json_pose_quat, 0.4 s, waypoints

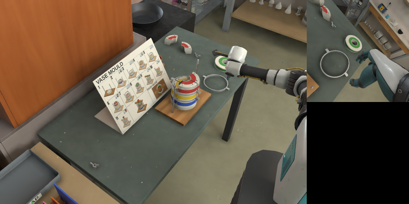R 312 -735 123, 0 0 -100, 5 -100 0, 61, tips 15 9 125, 24 85 126, 7 85 125, -10 40 66, -22 39 60. Base. Camera 233 524 1148, 26 -64 -72, -93 -38 0
{"arm": {"position": [0.312, -0.735, 0.123], "rotation": [0.001, 1.000, 0.023, 0.001], "gripper": 0.061, "thumb": [0.015, 0.009, 0.125], "index": [0.024, 0.085, 0.126], "middle": [0.007, 0.085, 0.125], "ring": [-0.010, 0.040, 0.066], "little": [-0.022, 0.039, 0.060]}, "base": [0.000, 0.000, 0.000]}

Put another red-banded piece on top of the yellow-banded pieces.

{"arm": {"thumb": [0.015, 0.008, 0.125], "little": [-0.021, 0.039, 0.059]}, "base": [-0.005, -0.013, 0.014]}
